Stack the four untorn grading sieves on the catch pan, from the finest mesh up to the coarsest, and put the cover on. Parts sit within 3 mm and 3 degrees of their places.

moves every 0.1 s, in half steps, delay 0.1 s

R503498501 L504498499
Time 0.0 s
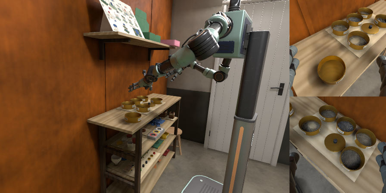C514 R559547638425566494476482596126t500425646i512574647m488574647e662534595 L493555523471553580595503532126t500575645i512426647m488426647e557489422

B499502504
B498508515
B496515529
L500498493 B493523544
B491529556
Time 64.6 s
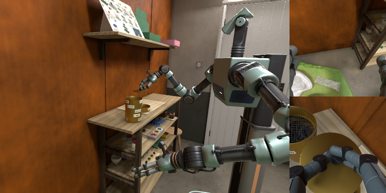C514 R492560567426564481455473585003t500485644i512496643m488515647e592579576 L505618407435553555566503575126t500575645i512426647m488426647e610552351

R461482384500470500500
R465490391500476500500
R468506402500482500500
R479520431500488500500t500509497m500486495
R490530465
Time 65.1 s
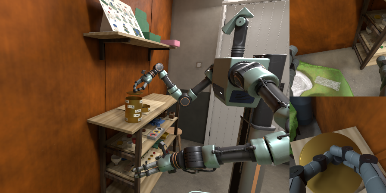C514 R483560539431565467438472574003t500485645i512496643m488515647e579579550 L505618407435553555566503575126t500575645i512426647m488426647e610551351

R499526493
R503512503
hold
hold
hold
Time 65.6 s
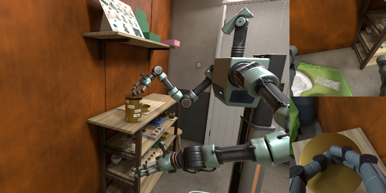C514 R483564538431565467438472574003t500485645i512496643m488515647e580580548 L505618407435553555566503575126t500575645i512426647m488426647e610552351

R504500501500500503500
R507504501501500510500
R507508501503500511500
R506508503
R504508501
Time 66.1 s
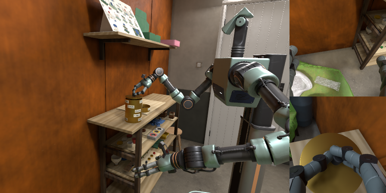C514 R483566538428561467440468573003t500485645i512496643m488515647e584583547 L505618407435553555566503575126t500575645i512426647m488426647e610552351

R501508501
R501508501i500498499m500485494
R503510503
R504508501
hold
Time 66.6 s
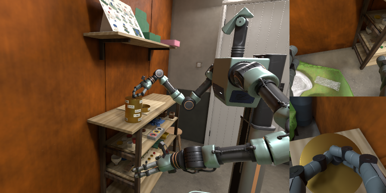C514 R483568538428561467440468573003t500485645i512495642m488515647e585584547 L505618407435553555566503575126t500575645i512426647m488426647e610552351

R501498501
hold
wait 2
R504498501
hold
Rt500507498i500499500m500489496
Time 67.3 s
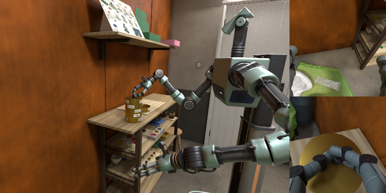C514 R483568538428561467440468573003t500485645i512495643m488515647e585584547 L505618407435553555566503575126t500575645i512426647m488426647e610552351

Rt500502499i500499500m500497499
R501496501t500499500i500501500m500501500
R501494501t500498500i500503500m500502500
R503490503t500497500i500504500m500503500
R507480504t500496500i500507501m500504500
R514466506t500487500i500521503m500512500
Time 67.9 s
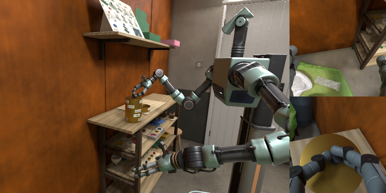C514 R483566538428561467440468573010t500481645i512499643m488518647e584583547 L505618407435553555566503575126t500575645i512426647m488426647e610552351

R527450513499502499500t500480500i500528503m500519499
R542442520496504499500t500474500i500532503m500524499
R565448531490508496500t500473500i500533503m500527500
R583458539486512494500t500472500i500534502m500527500
R580468539486512494500t500472499i500536499m500524500
